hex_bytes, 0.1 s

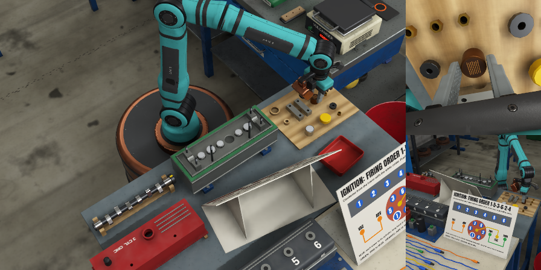R 328 1513 1248, 0 100 0, 58 0 -82, 35. Camera 1553, -6 81 58, 100 7 0

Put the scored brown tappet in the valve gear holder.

8008008008008008009F2
